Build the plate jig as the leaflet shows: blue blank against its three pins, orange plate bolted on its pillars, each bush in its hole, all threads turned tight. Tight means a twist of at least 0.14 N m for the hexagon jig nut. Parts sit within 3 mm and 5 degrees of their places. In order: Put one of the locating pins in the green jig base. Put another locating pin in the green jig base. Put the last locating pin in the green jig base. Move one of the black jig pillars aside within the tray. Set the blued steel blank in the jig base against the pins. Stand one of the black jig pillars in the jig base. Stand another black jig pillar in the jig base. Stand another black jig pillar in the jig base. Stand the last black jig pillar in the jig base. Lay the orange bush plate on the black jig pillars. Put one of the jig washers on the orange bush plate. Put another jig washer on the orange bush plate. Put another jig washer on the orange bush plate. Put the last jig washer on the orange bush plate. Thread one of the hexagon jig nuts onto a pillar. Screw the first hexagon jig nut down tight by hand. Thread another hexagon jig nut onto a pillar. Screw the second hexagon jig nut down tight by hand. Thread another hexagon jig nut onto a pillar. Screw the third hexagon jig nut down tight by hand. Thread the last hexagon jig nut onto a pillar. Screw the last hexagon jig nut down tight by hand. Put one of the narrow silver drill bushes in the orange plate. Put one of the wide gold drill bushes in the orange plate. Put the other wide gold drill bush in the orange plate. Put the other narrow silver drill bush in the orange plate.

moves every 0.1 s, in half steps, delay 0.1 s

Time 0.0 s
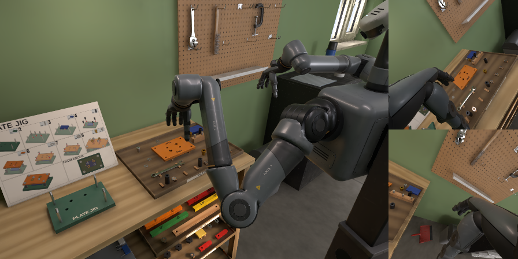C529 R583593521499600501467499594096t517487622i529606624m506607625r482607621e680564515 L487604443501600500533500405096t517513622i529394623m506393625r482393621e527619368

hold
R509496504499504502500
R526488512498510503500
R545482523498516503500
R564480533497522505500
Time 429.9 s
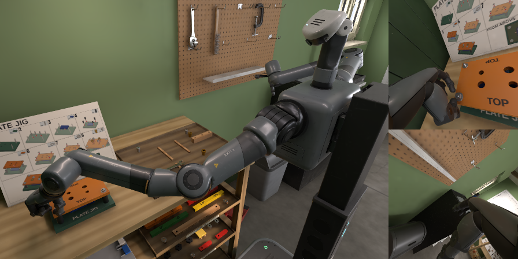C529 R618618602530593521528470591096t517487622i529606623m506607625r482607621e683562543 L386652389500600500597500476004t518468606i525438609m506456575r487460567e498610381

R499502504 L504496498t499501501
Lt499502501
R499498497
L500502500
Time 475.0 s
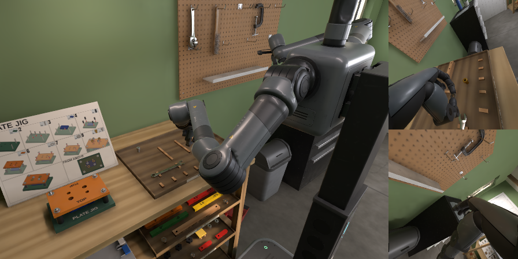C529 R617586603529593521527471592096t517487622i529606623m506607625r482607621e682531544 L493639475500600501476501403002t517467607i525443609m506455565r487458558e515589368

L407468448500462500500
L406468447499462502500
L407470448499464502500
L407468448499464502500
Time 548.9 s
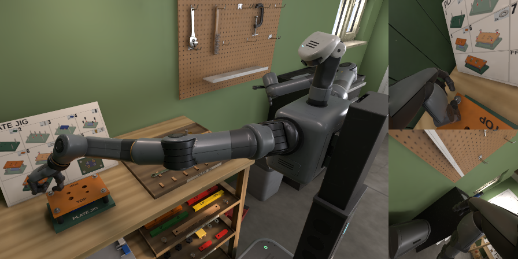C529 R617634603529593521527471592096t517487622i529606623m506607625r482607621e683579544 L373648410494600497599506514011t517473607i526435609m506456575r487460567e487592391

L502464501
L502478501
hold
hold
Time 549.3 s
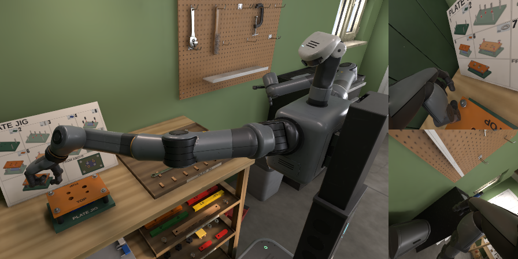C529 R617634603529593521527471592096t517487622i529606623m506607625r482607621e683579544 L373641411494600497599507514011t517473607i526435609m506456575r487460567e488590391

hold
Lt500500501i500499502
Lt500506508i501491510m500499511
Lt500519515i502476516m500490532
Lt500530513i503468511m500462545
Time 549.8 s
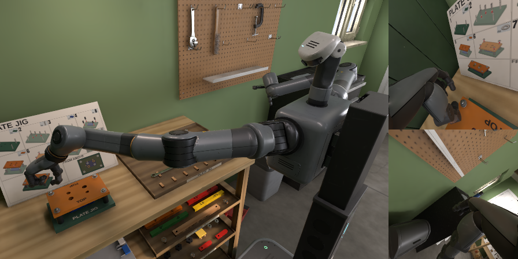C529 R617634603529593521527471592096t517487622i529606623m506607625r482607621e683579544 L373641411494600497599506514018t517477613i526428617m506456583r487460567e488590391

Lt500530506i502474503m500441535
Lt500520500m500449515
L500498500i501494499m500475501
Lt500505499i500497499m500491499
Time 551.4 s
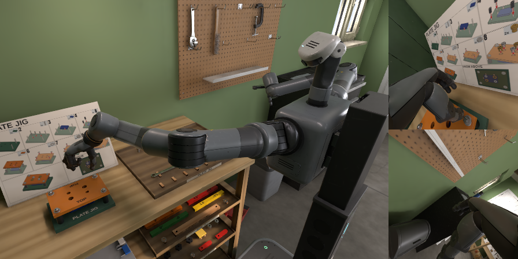C529 R617634603530593521527471592096t517487622i529606623m506607625r482607621e683579544 L395641438494600498600506496045t517484624i526423625m506423625r487460567e493582381

L564504581499524497500t500497500i500505500m500505500
L564504581499524497500t500497500m500504500
L565504579501524496500t500498499m500502499
L564502581502524497500t500492498i500505499m500504499r500500498
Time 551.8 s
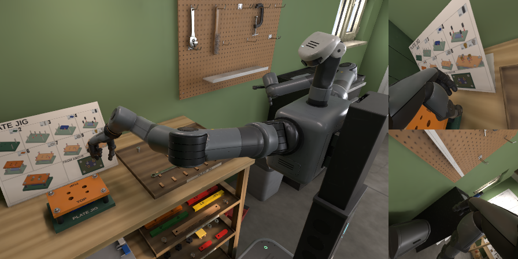C529 R617634603530593521527471592096t517487622i529606623m506607625r482607621e683579544 L409642456496600498598504479032t517478624i526430625m506430625r487460567e494581381

L562502580501524498500t500498500i500500499m500501500r500500501
L561504582499524497500i500499500r500500501
L556506585499524497500r500500501
L550508591501524498500t500501500
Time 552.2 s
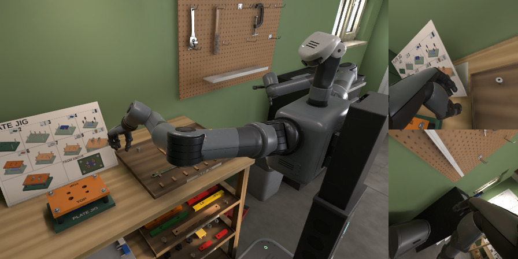C529 R617634603529593521527471592096t517487622i529606623m506607625r482607621e683579544 L423643473497600499592502461028t517475624i526431624m506431624r487460567e492583383

L538510595501524498500e477518549
L527512597501524498500
L515518585501524498500
L508526570499524497500
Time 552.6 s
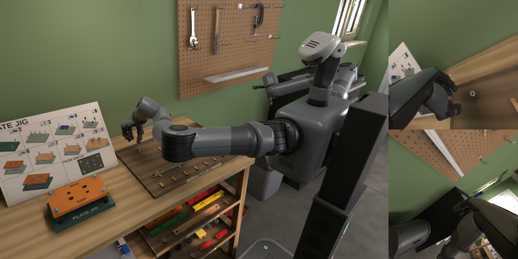C529 R617634603529593521527471592096t517487622i529606623m506607625r482607621e683579544 L430645493498600500584502446029t517476623i526430625m506431624r487460567e487587394

L504532548501524498500
L503536528501524498500
L501534510501522498500
L499526502501520498500
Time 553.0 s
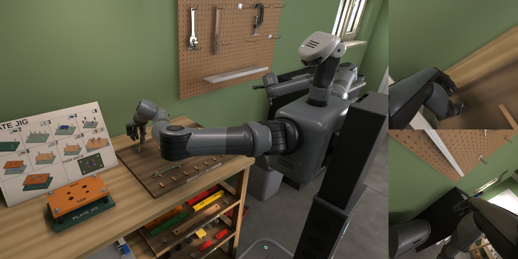C529 R617634603529593521527471592096t517487622i529606623m506607625r482607621e683579544 L432652503500600500573500431029t517476623i526430625m506431624r487460567e484592402

L501520498500514500500
L501512498
L500508500
L500504500
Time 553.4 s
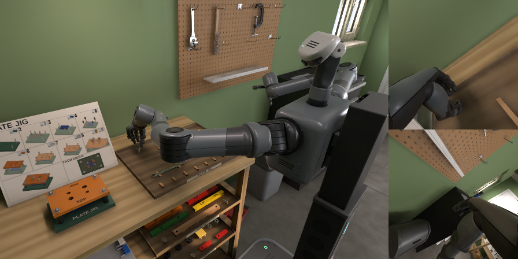C529 R617634603529593521527471592096t517487622i529606623m506607625r482607621e683579544 L432656503500600500567500426029t517476623i526430625m506431624r487460567e484594402

hold
hold
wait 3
L494504494
L492510487
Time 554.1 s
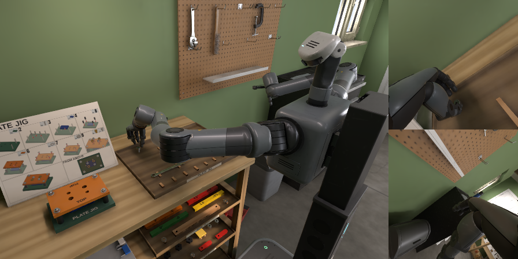C529 R617634603529593521527471592096t517487622i529606623m506607625r482607621e683579544 L431657503500600500567500426029t517476623i526430625m506431624r487460567e484594402

L493518488
L497522493
L498520499
L500514500
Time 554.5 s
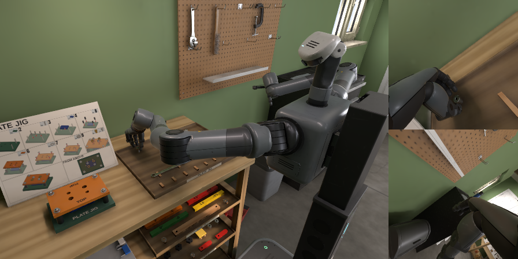C529 R617634603529593521527471592096t517487622i529606623m506607625r482607621e683579544 L430660501500600500567500426029t517476623i526430625m506431624r487460567e485595402

L500506500
hold
Lt500497500i500503500m500503500
Lt500495500i500505500m500505500
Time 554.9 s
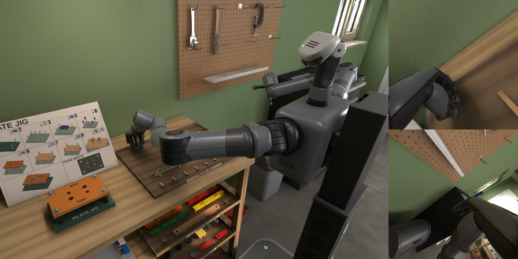C529 R617634603529593521527471592096t517487622i529606623m506607625r482607621e683579544 L430662501500600500567500426029t517476623i526431625m506431624r487460567e484596402

L500500500i500505500m500505500
Lt500496500i500505500m500505500
Lt500496500i500505500m500505500
Li500505500m500505500
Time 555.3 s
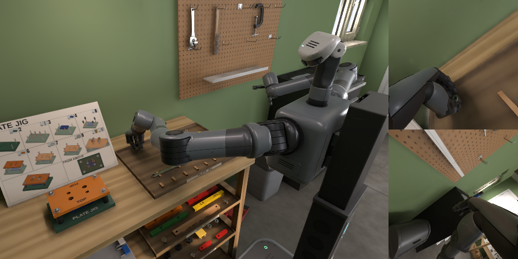C529 R617634603529593521527471592096t517487622i529606623m506607625r482607621e683579544 L430662501500600500567500426017t517470623i525437625m506437625r487460567e484596402

Lt500496500i499505500m500505500
Lt500501500i500501500m500505500
Lm500505500
Lt500497499i500503499m500501499
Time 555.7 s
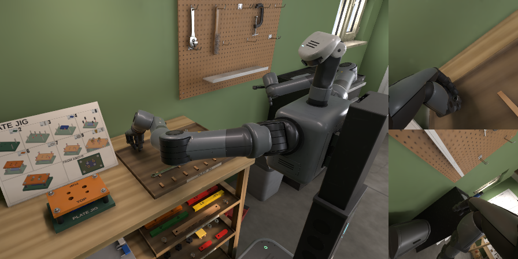C529 R617634603529593521527471592096t517487622i529606623m506607625r482607621e683579544 L430662501500600500567500426012t517470624i525440625m506443625r487460567e484596402

Lt501491498i500505499m500500499r500500498
Lt501489498i500505499m500501499r500500497
Lt501491498m500502499r500500497
Li499506498r500500497
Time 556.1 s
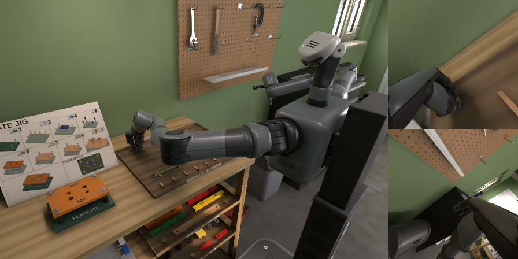C529 R617634603529593521527471592096t517487622i529606623m506607625r482607621e683579544 L430662501500600500567500426010t517468623i525440625m506443625r487460565e484596402

Lm500503498r500500497
Lr500500497
Lm500503499r500500497
L500498500t501492498r500500497
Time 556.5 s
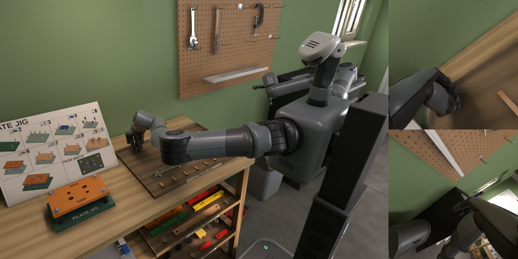C529 R617634603529593521527471592096t517487622i529606623m506607625r482607621e683579544 L430662501500600500567500426010t517468623i525440625m506444624r487460561e484596402

L500486500t501491498i499507498
L500472500r500499498
L501454498
L499442494r500499499e503470492
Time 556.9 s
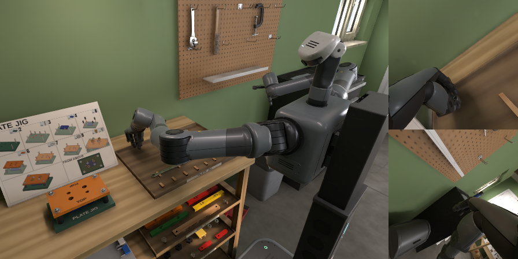C529 R617634603530593521527471592096t517487622i529606623m506607625r482607621e683579544 L430658501500600500567500426009t516468624i525440625m506444624r487459558e485595401

L493434474r500499499
L484436451500498500500t502490497r500499499
L478452425500492500500r500499499
L471468403500484500500t502489497
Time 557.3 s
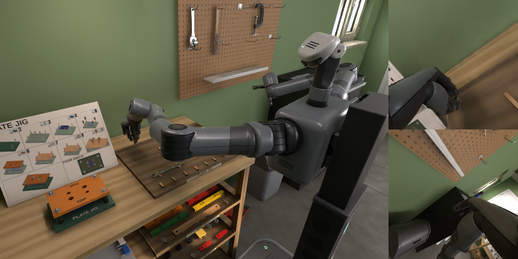C529 R617634603529593521527471592096t517487622i529606623m506607625r482607621e683580544 L428645494499600500568501427009t517468624i525440625m506444624r487458557e486588397

L468484397500480500500i499508497m500503498
L468488397500480500500t501490497
L468494397498480499500
L466494396498480499500
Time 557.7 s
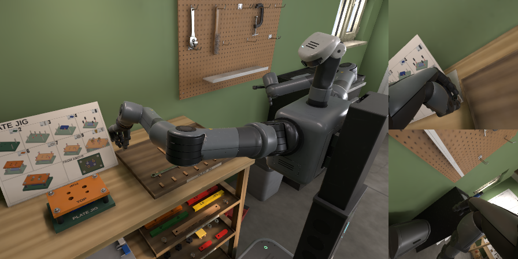C529 R617634603529593521527471592096t517487622i529606623m506607625r482607621e683580544 L421641471499600500578501437009t516468624i525441625m506444624r486457556e492582384

L467494394500480500500
L467494394499480502500
L467492394497480501500
L467492394498480499500
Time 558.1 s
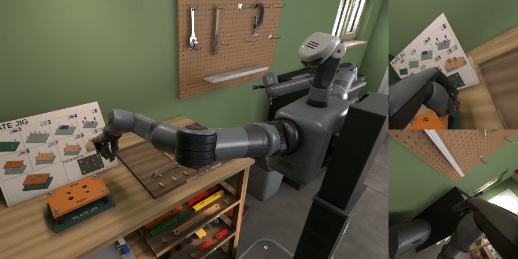C529 R617634603529593521527471592096t517487622i529606623m506607625r482607621e683580544 L413640449499600500586501450009t516468623i525441625m506444624r486457556e498577375

L466494396500480500500
L467496398499480502500
L470496408499480502500
L476500421500480500500
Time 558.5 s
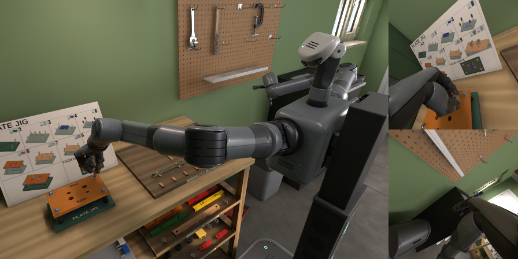C529 R617634603529593521527471592096t517487622i529606623m506607625r482607621e683580544 L406639426499600499593501463009t516468623i525441625m506444624r486457556e504573370

L482504437500478500500
L486510452499480502500
L489514469499488502500
L494518484
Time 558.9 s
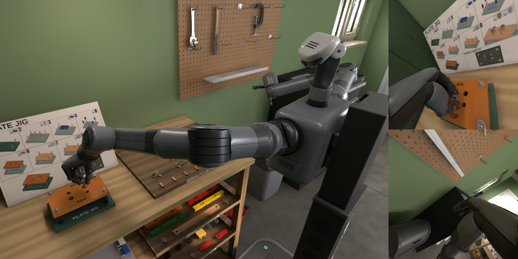C529 R617634603529593521527471592096t517487622i529606623m506607625r482607621e683580544 L402640414498600499597501477009t516468623i525441625m506444624r486457556e506572368

L497518493
L500514500
L502508501
L502504501
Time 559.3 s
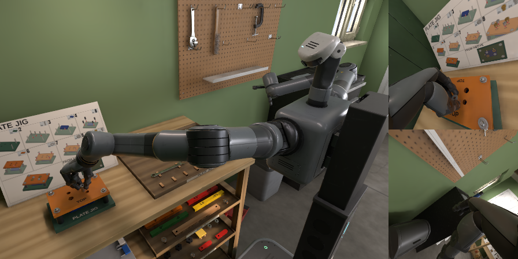C529 R617634603529593521527471592096t517487622i529606623m506607625r482607621e683580544 L402644413498600499597501478009t516468623i525441625m506444624r486457556e505572369

L500502500
Lt503489497m500502500
hold
hold
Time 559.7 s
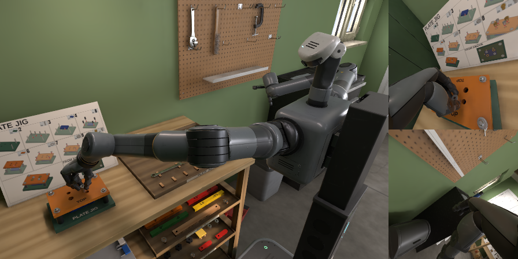C529 R617634603529593521527471592096t517487622i529606623m506607625r482607621e683580544 L402644413498600499597501478009t517468624i525441625m506443624r486457556e505573369

hold
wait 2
L502500501501500498500
L503504502503500499500
L504506505504500501500
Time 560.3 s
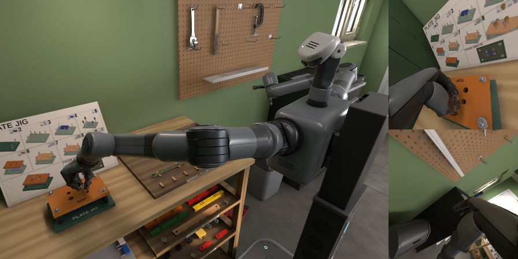C529 R617634603529593521527471592096t517487622i529606623m506607625r482607621e683580544 L402644413499600499597501478009t517468624i525441625m506444625r486457556e505573369

L507506504504500501500
L505504503504500501500
L503502499504500501500
L500504500
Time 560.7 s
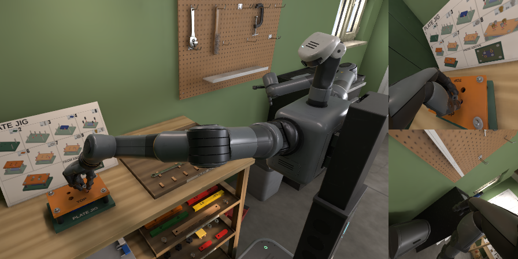C529 R617634603529593521527471592096t517487622i529606623m506607625r482607621e683580544 L403645414498600502597502477009t517468624i525441625m506444625r486457556e505572368

L500506500
L500510500
L500512500
L500514500
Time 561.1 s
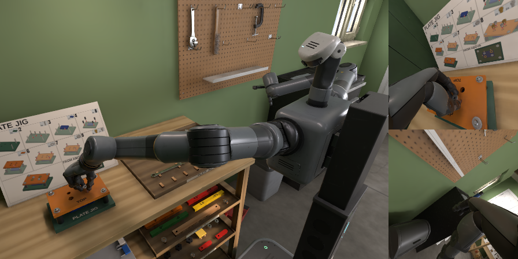C529 R617634603529593521527471592096t517487622i529606623m506607625r482607621e683580544 L403646414498600503597502478009t517468624i525441625m506444625r486457556e505572368

L500510500
L500510500t501489497
L498512499
L498510499
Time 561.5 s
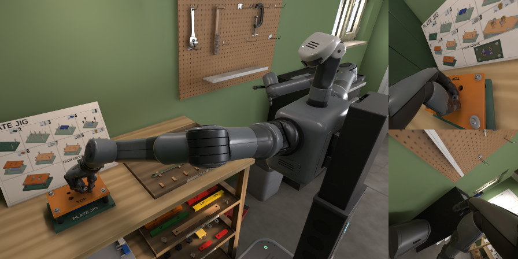C529 R617634603529593521527471592096t517487622i529606623m506607625r482607621e683580544 L403649414498600503597502477009t517468624i525441625m506444625r486457556e505573369

L500500500
L498500499
hold
hold
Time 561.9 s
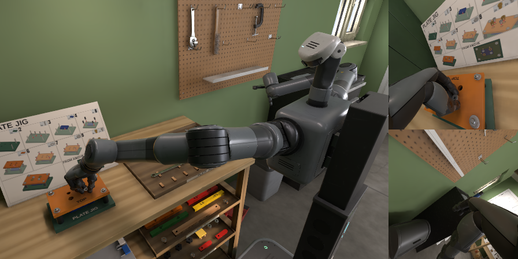C529 R617634603529593521527471592096t517487622i529606623m506607625r482607621e683580544 L403649414499600503597502477009t517468624i525441625m506444625r486457556e505573369

hold
hold
Lt501494498i500505498m500501499
Lt500499500i500501500m500501500
Lt500501500i500499500m500499500
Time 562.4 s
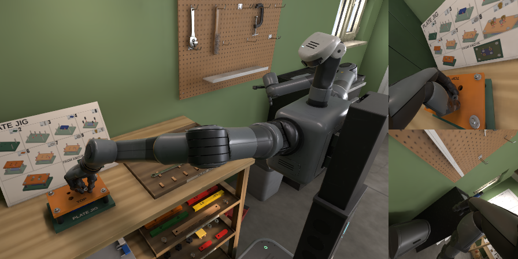C529 R617634603529593521527471592096t517487622i529606623m506607625r482607621e683580544 L403649414499600503597502477010t516468624i525440625m506444625r486457556e505573369

Lt500501500i500498500m500498500
Lt500502500i500498500m500497500
Lt500502500i500497500m500497500
Lt500507500i501493500m500490500r500501503
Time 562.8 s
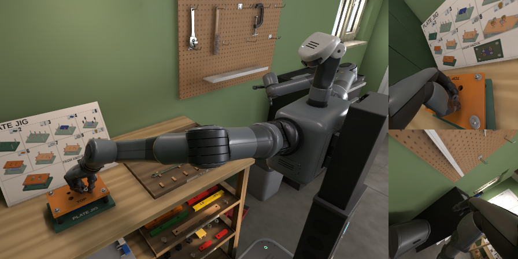C529 R617634603529593521527471592096t517487622i529606623m506607625r482607621e683580544 L403649414498600503597502477014t516470624i525438625m506442625r486457556e505573369

Lt500510500i501493500m500490500r500501505
Lt501510500r500501505
Lr500501506
Lr500501505
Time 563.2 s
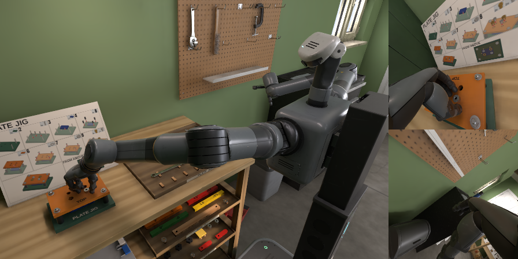C529 R617634603529593521527471592096t517487622i529606623m506607625r482607621e683580544 L403649414498600503597502477031t517479624i526431625m506431625r487459561e505573369

Lr500501504
hold
Lt500500499
Lt499499500
Lt499498500
Lt500496501
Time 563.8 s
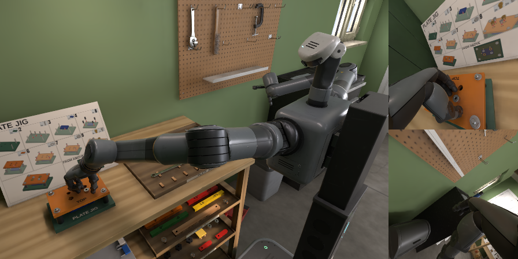C529 R617634603529593521527471592096t517487622i529606623m506607625r482607621e683580544 L403649414498600503597502477034t517481623i526430625m506431625r487460566e505573369

L500494500t500498500i500498500m500498500
L501478503
L510464514
L528464538
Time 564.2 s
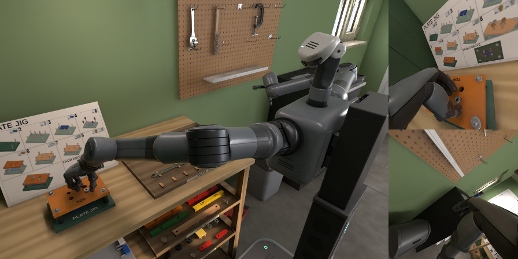C529 R617634603530593521527471592096t517487622i529606623m506607625r482607621e683580544 L403646414498600503597502478033t517478623i526429625m506429625r487460566e505572368

L545474562
L558490579500496500500
L562500587500492500500
L564506591498492499500
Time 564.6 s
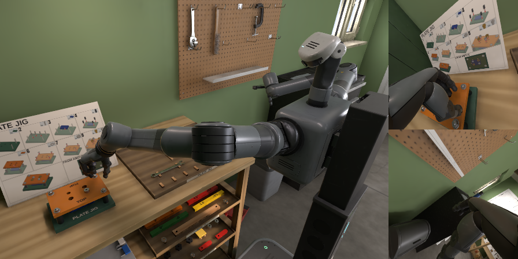C529 R617634603529593521527471592096t517487622i529606623m506607625r482607621e683580544 L413642428498600503598503480034t517478623i526429625m506429625r487460566e508570367

L564506591498494499500
L564506591500494500500
L564506591501492498500
L564506591501492498500
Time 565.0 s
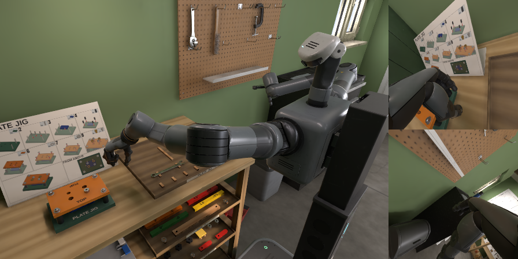C529 R617634603529593521527471592096t517487622i529606623m506607625r482607621e683580544 L427643448498600503599502485034t517478623i526429625m506429625r487460566e505572369

L565508589498492499500
L565508589498494499500
L564506591500494500500
L563506590500492500500e456542559
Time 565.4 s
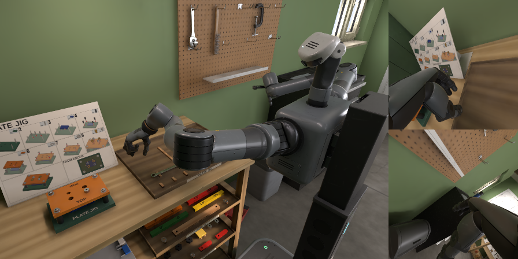C529 R617634603529593521527471592096t517487622i529606623m506607625r482607621e683580544 L442644467499600502600502491034t517478623i526429625m506429625r487460566e497580376

L564508591499492497500e457540572
L566506592499494497500
L564508591498494499500
L564506591500492500500
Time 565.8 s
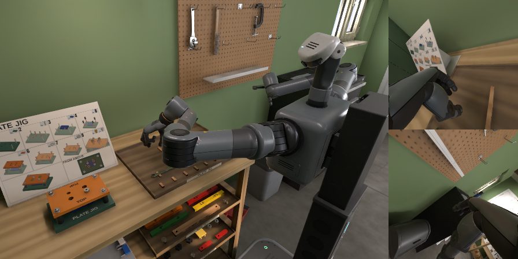C529 R617634603529593521527471592096t517487622i529606623m506607625r482607621e683580544 L456646487499600502600501496034t517478623i526429625m506429625r487460566e488589390

L565508589500492500500
L565506589498492499500
L564506591498492499500e496526610
L564506591501494498500e505520604
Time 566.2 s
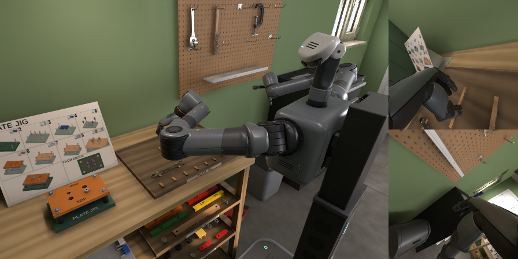C529 R617634603530593521527471592096t517487622i529606623m506607625r482607621e683580544 L470647506499600501600501502034t517478623i526429625m506429625r487460566e483598412

L566508592501494498500e514520605
L565508589500492500500e523518609
L563508585500492500500e529506604
L555508575500494500500e530486588
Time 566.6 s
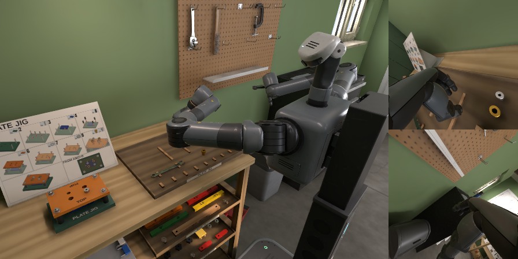C529 R617634603530593521527471592096t517487622i529606623m506607625r482607621e683580544 L484648526499600501600501508034t517478623i526429625m506429625r487460566e486602435

L546512564500494500500e529470575
L536514550501492498500e528478559
L526518537501492498500e525498545
L514520519500492500500e517506528
